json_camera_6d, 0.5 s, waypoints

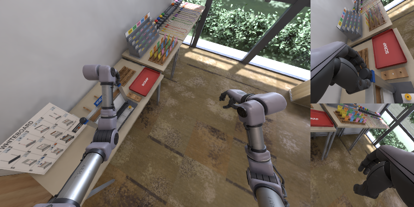R 400 -3 605, 0 45 89, 0 -89 45, 33, tips 15 23 124, 23 70 125, 5 71 125, -11 40 66, -27 37 59. L -264 -148 711, -1 46 89, -13 88 -45, 26, tips 15 -26 124, 22 -68 125, 5 -66 125, -12 -41 57, -28 -39 51. Base. Head 0 63. Camera 885, 0 -45 -89
{"right": {"position": [0.400, -0.003, 0.605], "rotation": [-1.000, 0.001, -0.002, -0.002, -0.892, 0.453], "gripper": 0.033, "thumb": [0.015, 0.023, 0.124], "index": [0.023, 0.070, 0.125], "middle": [0.005, 0.071, 0.125], "ring": [-0.011, 0.040, 0.066], "little": [-0.027, 0.037, 0.059]}, "left": {"position": [-0.264, -0.148, 0.711], "rotation": [0.992, 0.119, -0.050, -0.129, 0.881, -0.455], "gripper": 0.026, "thumb": [0.015, -0.026, 0.124], "index": [0.022, -0.068, 0.125], "middle": [0.005, -0.066, 0.125], "ring": [-0.012, -0.041, 0.057], "little": [-0.028, -0.039, 0.051]}, "base": [0.000, 0.000, 0.000], "head": [0.000, 1.100]}

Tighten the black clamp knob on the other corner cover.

{"right": {"position": [0.400, -0.003, 0.605], "rotation": [-1.000, -0.002, 0.001, 0.002, -0.892, 0.452], "gripper": 0.033, "thumb": [0.015, 0.023, 0.124], "index": [0.023, 0.070, 0.125], "middle": [0.005, 0.071, 0.125], "ring": [-0.011, 0.040, 0.066], "little": [-0.027, 0.038, 0.059]}, "left": {"position": [-0.264, -0.148, 0.710], "rotation": [0.428, 0.803, -0.415, -0.904, 0.381, -0.195], "gripper": 0.011, "thumb": [0.015, -0.033, 0.122], "index": [0.022, -0.065, 0.124], "middle": [0.005, -0.064, 0.124], "ring": [-0.012, -0.042, 0.056], "little": [-0.027, -0.040, 0.051]}, "base": [-0.001, 0.000, 0.000], "head": [-0.001, 1.100]}
